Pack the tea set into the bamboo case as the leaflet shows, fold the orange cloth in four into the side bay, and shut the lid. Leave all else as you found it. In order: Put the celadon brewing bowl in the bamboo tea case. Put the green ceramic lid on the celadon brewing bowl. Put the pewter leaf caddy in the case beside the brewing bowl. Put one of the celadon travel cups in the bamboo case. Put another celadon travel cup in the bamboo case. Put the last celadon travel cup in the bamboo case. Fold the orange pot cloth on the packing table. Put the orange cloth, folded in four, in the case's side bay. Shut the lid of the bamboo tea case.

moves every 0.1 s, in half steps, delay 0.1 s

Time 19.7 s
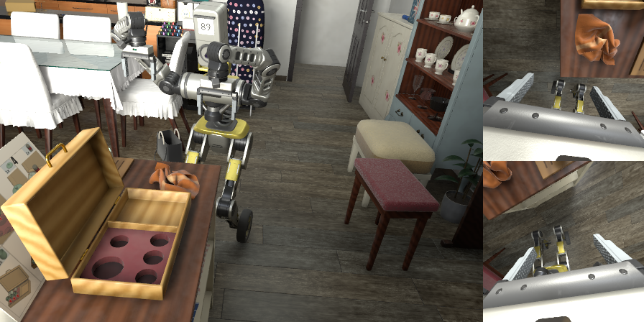C529 R404608610500600500404500526110e373578671 L486618544500600500404500526110e530582597

hold
R500496500 L500496500
R500486500e500486500 L500486500e500486500
R500474500e500472500 L500474500e500472500
R500462500e500462500 L500462500e500462500
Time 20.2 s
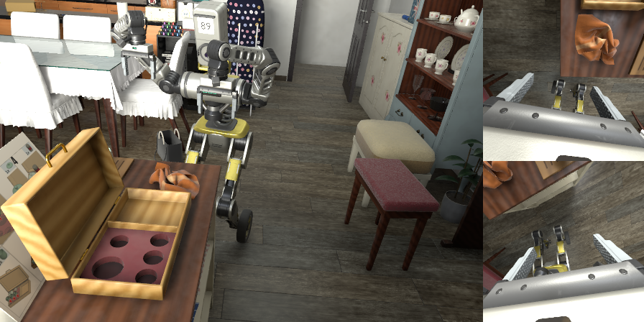C529 R404605610500600500404500526110e373575671 L486615544500600500404500526110e529579597

R500452500e502458499 L500452500e496460501
R500448500e504456499 L500448500e496458499
R500454500e502458499 L500454500e498458501
R500460500e500460500 L500460500e500458500
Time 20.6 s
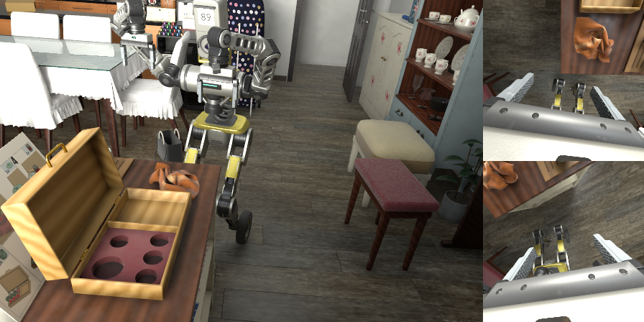C529 R404595610500600500404500526110e373566671 L486605544500600500404500526110e529570598

R500462500e500460500 L500460500e500460500
R500462500e498460501 L500462500e502460499
R500458500e500458500 L500460500e500458500
R500458500e500458500 L500458500e500458500
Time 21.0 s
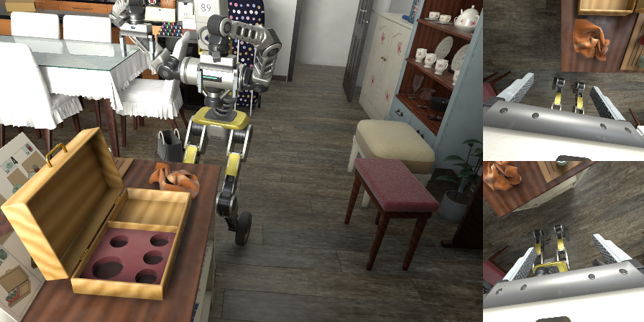C529 R404587610500600500404500526110e373559671 L486597544500600500404500526110e529564598

R500460500e500460500 L500458500e500458500
R500460500e500460500 L500460500e500460500
R500462500e500460500 L500462500e500460500
R500462500e498460501 L500462500e502460499
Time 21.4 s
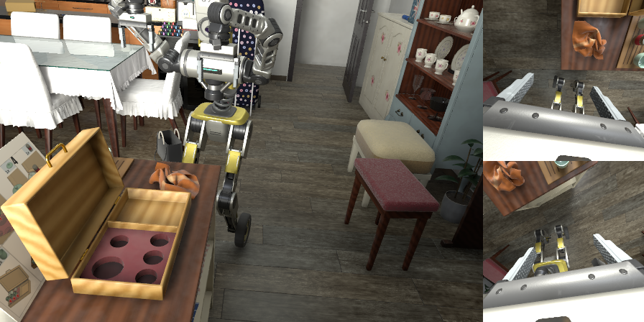C529 R404578610500600500404500526110e373550671 L486588544500600500403500526110e529555598

R500462500e498460501 L500462500e502460499
R500468500e496462501 L500468500e504460499
R500480500e496472501 L500482500e506470498
L500494500e504486499
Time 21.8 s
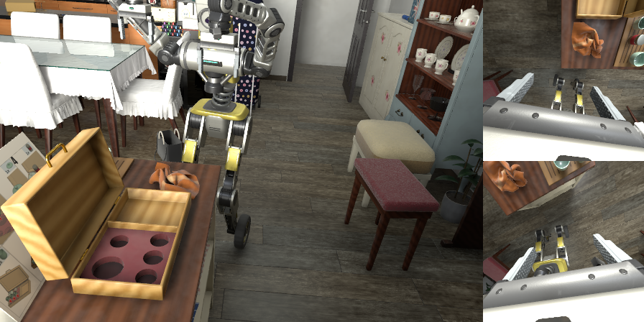C529 R404571611500600500404500526110e373540671 L486581544500600500403500526110e530545597

hold
hold
hold
hold
L500498500 E510504
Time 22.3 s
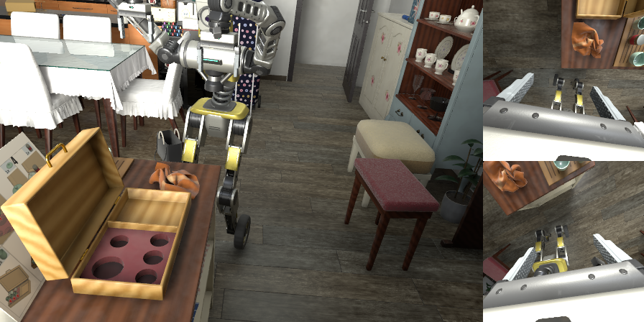C529 R404571610500600500404500526110e373540671 L486581544500600500403500526110e530545597

E533513
E565526
E598540
E625551
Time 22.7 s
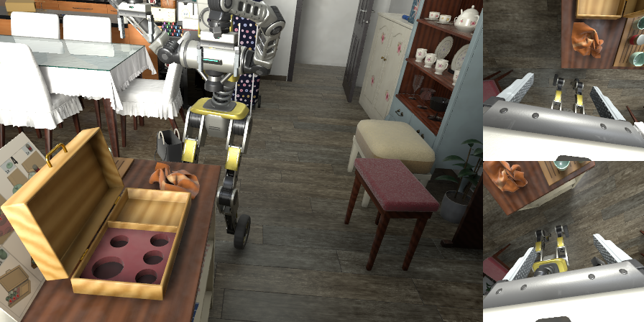C529 R404571610500600500404500526110e373540671 L486581544500600500404500526110e530545597

E643558
E650560
E645558
E629552
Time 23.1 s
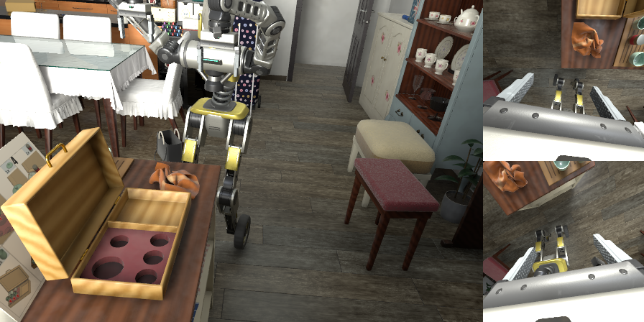C529 R404571610500600500404500526110e373540671 L486581544500600500404500526110e530545597

E602541
E567527
hold
hold
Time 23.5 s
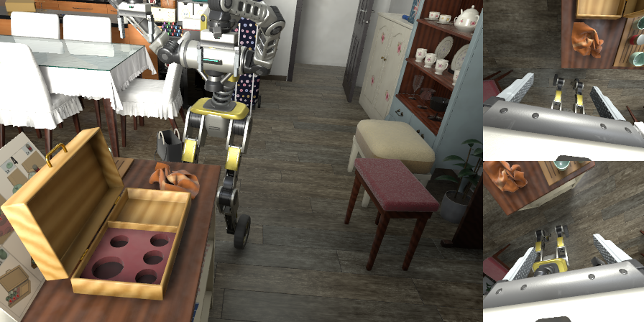C529 R404571610500600500404500526110e373540671 L486581544500600500404500526110e530545597

hold
hold
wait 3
E493500
E475498
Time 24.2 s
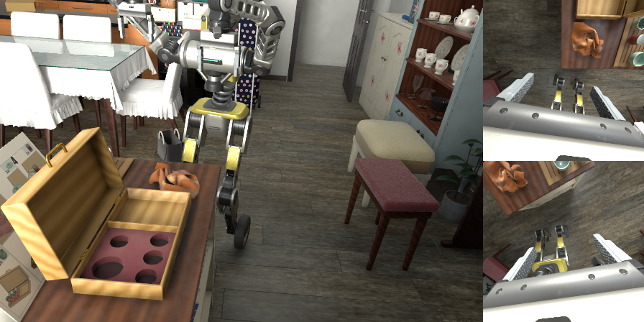C529 R404571610500600500404500526110e373540671 L486581544500600500404500526110e530545597

E447495
E416492
E387490
E363488
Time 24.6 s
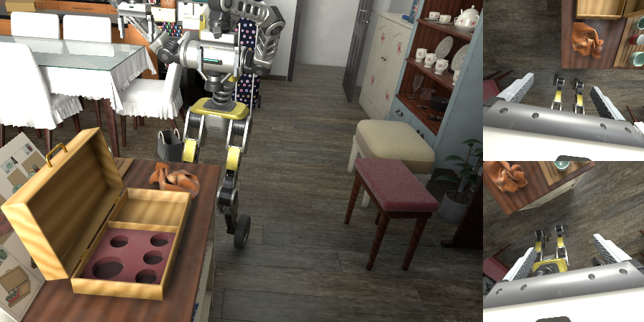C529 R404571610500600500404500526110e373540671 L486581544500600500403500526110e530545597

E346486
E337485
E336485
E343485
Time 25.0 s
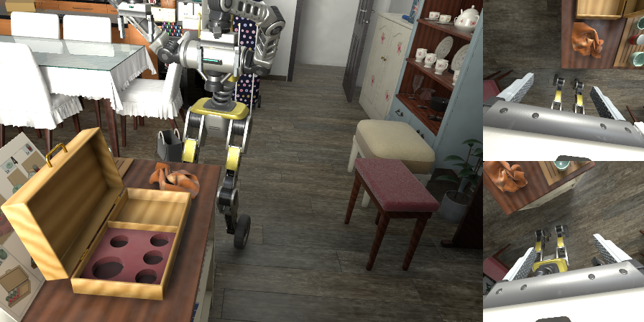C529 R404571610500600500404500526110e373540671 L486581544500600500403500526110e530545597

E358487
E380489
E408492
E440494
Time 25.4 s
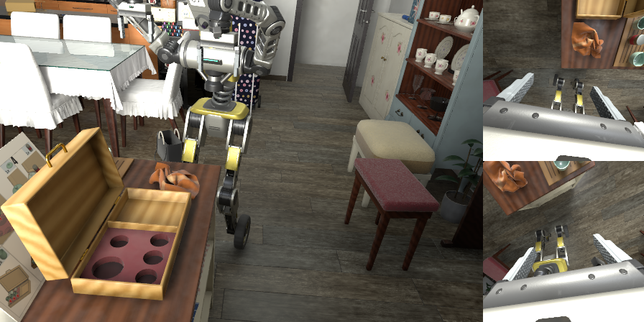C529 R404571610500600500404500526110e373540671 L486581544500600500403500526110e530545597

hold
hold
hold
hold
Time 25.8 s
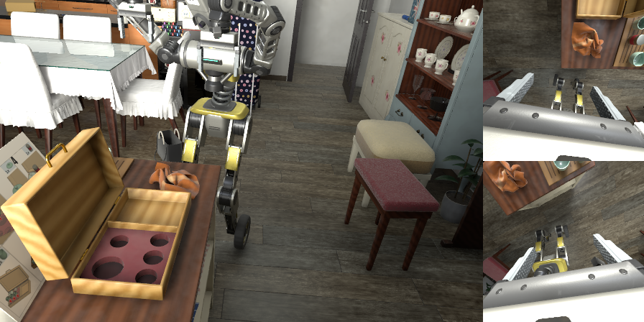C529 R404571610500600500404500526110e373540671 L486581544500600500403500526110e530545597

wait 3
B500500502
B500500505
B500500511
B500500517
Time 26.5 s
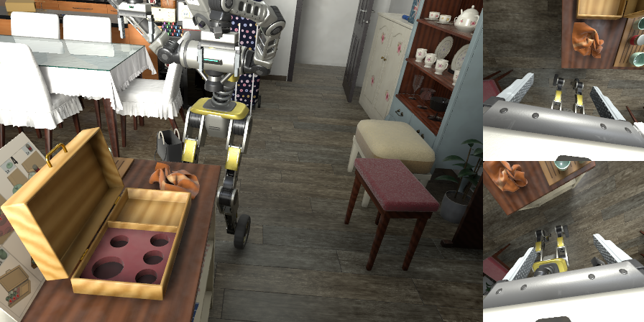C529 R404571610500600500403500526110e373540670 L486581544500600500403500526110e530545598

B500500523
B500500528
B500500534
R502500499 L503500500 B500500539
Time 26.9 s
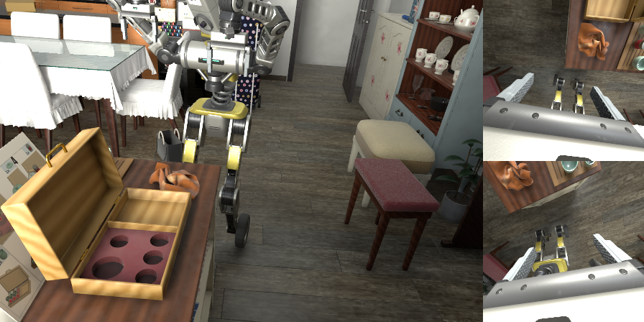C529 R410571604500600500402500518110e374540661 L497581545500600500402500518110e537545603

B500500544
B500500549
B500500554
B500500558
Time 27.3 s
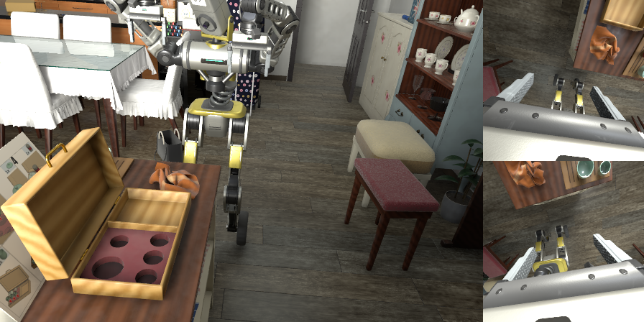C529 R419571597500600500400500507110e377540650 L513581548500600500400500506110e545544609

B500500562
B500500566
B500500569
B500500573
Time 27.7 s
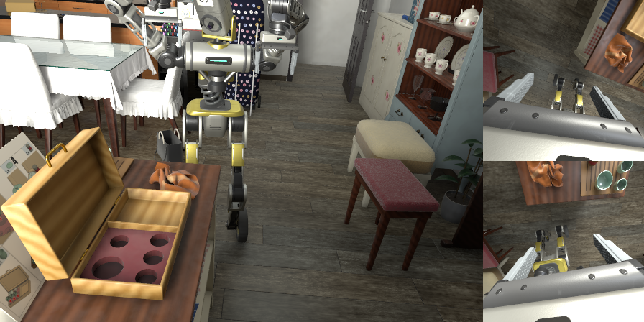C529 R435571587500600500401500488110e384540631 L536581556500600500401500488110e557544623

R502500499 B500500576
L502500501 B500500579
B500500581
B500500582
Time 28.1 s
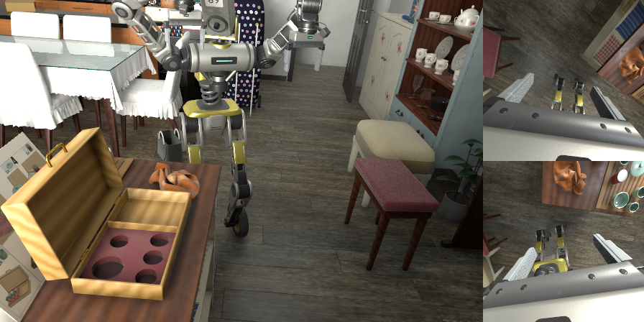C529 R457571580500600500406500466110e397540611 L562581572500600500406500466110e567544642

B500500584
B500500586
B500500587
B500500586
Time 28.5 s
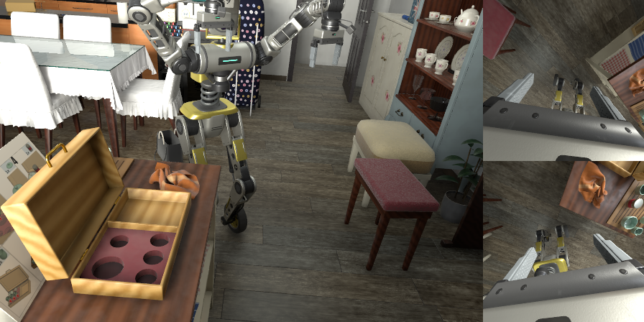C529 R482571577500600500417500444110e416540593 L586581597500600500418500443110e574544665

B500500586
B500500586
B500500586
B500500585
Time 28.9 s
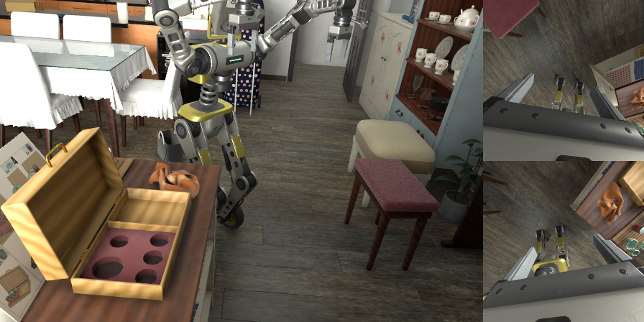C529 R508571582500600500435500424110e440540580 L603581627500600500435500424110e574544690

B500500584
B500500582
B500500579
B500500576
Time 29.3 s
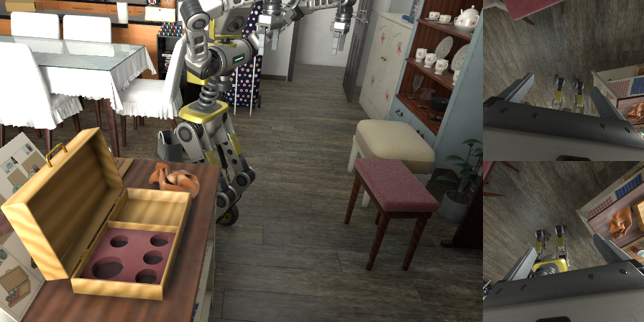C529 R532571592500600500456500410110e466540573 L612581660500600500456500410110e568544714

B500500574
B500500571
B500500567
B500500563
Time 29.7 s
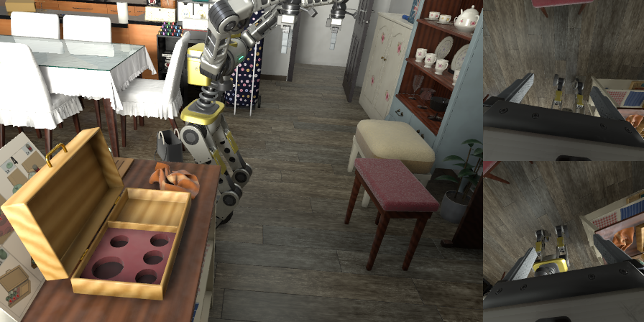C529 R549571606500600500477500403110e490540573 L613581691500600500477500403110e557544733

R499500498 L500500497 B500500559
B500500555
B500500550
B500500546
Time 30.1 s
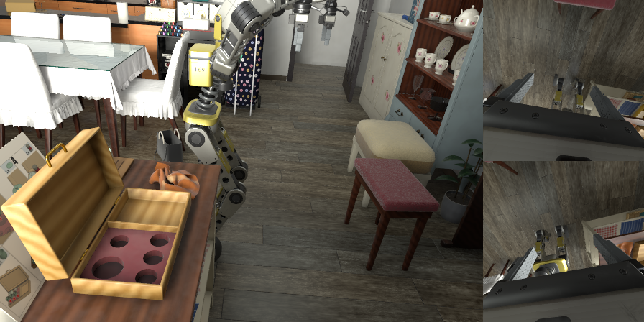C529 R562571622500600500497500400110e512540578 L608581717500600500497500400110e544545748

B500500541
B500500535
R499500498 B500500530
B500500525
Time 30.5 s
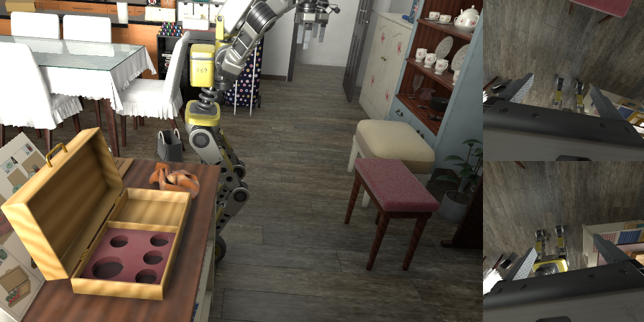C529 R568571632500600500509500400110e523540582 L602581732500600500509500400110e536545755

L499500498 B500500519
B500500513
R499500498 L501500497 B500500507
hold
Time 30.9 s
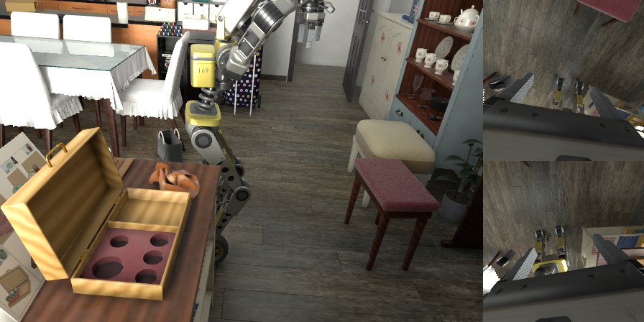C529 R570571636500600500514500401110e527540584 L599581738500600500514500401110e533545757

B502500497
B506500492
B509500487
B512500482
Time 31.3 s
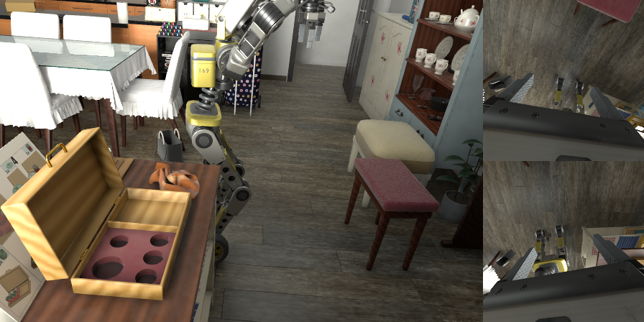C529 R571571636500600500513500401110e527540584 L601581737500600500513500401110e534545757

B516500478
B519499474
L504500498 B522499469
B525499465
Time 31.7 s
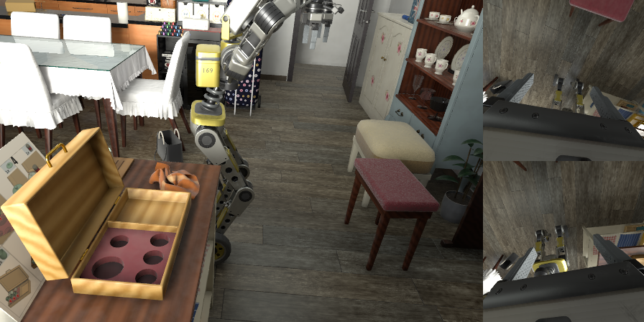C529 R574571631500600500507500400110e527540581 L611581730500600500507500400110e546545754

B528499460
B531499456
B533499452
R499500498 B536498449
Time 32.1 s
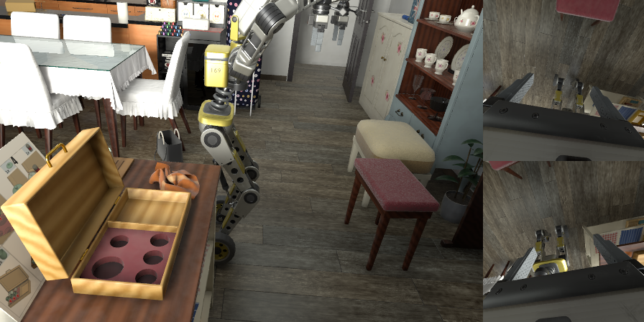C529 R581571619500600500493500400110e527540576 L630581712500600500493500400110e572545743

R499500498 L499500498 B539498445
B542498441
B544498437
B546497434
